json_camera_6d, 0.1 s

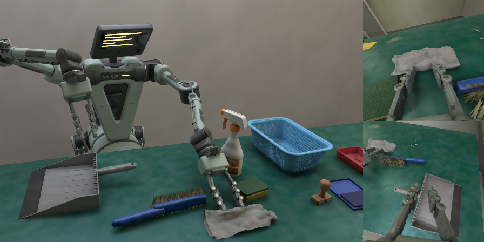R -280 33 910, 29 94 -17, -92 23 -30, 24. L 144 244 892, 32 77 -55, -92 12 -37, 45. Camera 595, 4 -91 -40
{"right": {"position": [-0.280, 0.033, 0.910], "rotation": [0.246, -0.242, -0.938, -0.925, 0.231, -0.302], "gripper": 0.024}, "left": {"position": [0.144, 0.244, 0.892], "rotation": [0.214, -0.627, -0.749, -0.923, 0.121, -0.365], "gripper": 0.045}}

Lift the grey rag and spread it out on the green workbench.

{"right": {"position": [-0.280, 0.033, 0.910], "rotation": [0.246, -0.242, -0.939, -0.925, 0.231, -0.302], "gripper": 0.024}, "left": {"position": [0.141, 0.242, 0.897], "rotation": [0.215, -0.624, -0.751, -0.923, 0.121, -0.365], "gripper": 0.045}}
